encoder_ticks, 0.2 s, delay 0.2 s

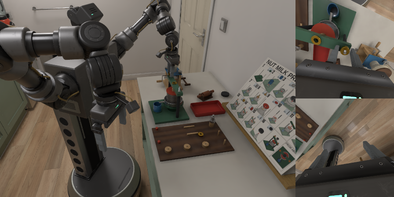R joints -17 142 34 109 -76 48 139, 423 -387 344, 0 0 -100, 0 -100 0, 110. L joints 140 41 -125 128 -68 30 -152, 413 290 216, 0 0 -100, -59 80 0, 36. Torso joints 643. Base. Camera 686 -755 768, -31 76 -56, 93 36 -2
1857,3667,2435,3284,1181,2597,3629,110,3646,2512,630,3507,1269,2386,319,36,643,0,0,2048

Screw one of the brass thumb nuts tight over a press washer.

1856,3668,2435,3283,1181,2597,3629,110,3637,2518,644,3505,1259,2384,914,36,643,0,0,2048
